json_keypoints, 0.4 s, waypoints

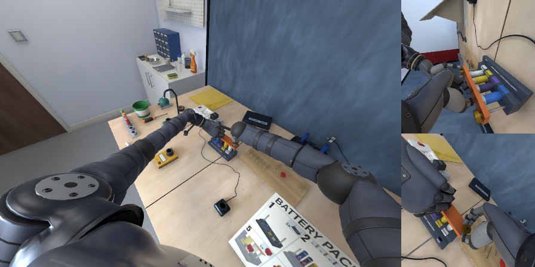R 633 102 119, 1 0 -100, 100 0 1, 21, tips 15 29 124, 25 63 125, 8 67 125, -10 43 56, -22 42 51. L 669 200 112, 70 -40 -60, 49 87 -1, 1, tips 15 -35 124, 16 -59 125, 7 -43 74, -9 -40 66, -22 -39 60. Base. Head 29 46. Camera 117 38 688, 62 33 -71, 48 -88 0
{"right": {"points": [632.2, 101.7, 238.6, 612.6, 102.1, 118.4, 653.4, 102.3, 118.7], "thumb": [15.1, 28.8, 123.8], "index": [24.6, 62.7, 124.7], "middle": [7.7, 66.5, 125.4], "ring": [-9.9, 43.3, 56.2], "little": [-22.0, 42.1, 51.0]}, "left": {"points": [585.9, 248.3, 183.6, 674.7, 209.4, 112.1, 664.2, 190.9, 112.3], "thumb": [14.7, -34.8, 124.1], "index": [15.7, -58.7, 125.3], "middle": [6.7, -43.3, 73.8], "ring": [-9.5, -39.8, 66.4], "little": [-21.5, -38.9, 59.8]}, "base": [0.0, 0.0, 0.000], "head": [0.498, 0.798]}

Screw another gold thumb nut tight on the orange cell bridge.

{"right": {"points": [634.6, 102.6, 236.5, 610.2, 103.0, 116.4, 659.9, 103.2, 116.6], "thumb": [14.8, 24.2, 123.8], "index": [23.6, 68.8, 125.7], "middle": [6.5, 69.5, 125.4], "ring": [-9.9, 40.6, 62.9], "little": [-21.2, 39.6, 56.6]}, "left": {"points": [586.3, 248.3, 171.0, 673.7, 210.8, 97.1, 663.3, 192.5, 97.1], "thumb": [14.6, -34.9, 124.8], "index": [17.7, -58.7, 125.9], "middle": [6.7, -43.2, 73.8], "ring": [-9.5, -39.9, 66.0], "little": [-21.3, -38.9, 59.1]}}
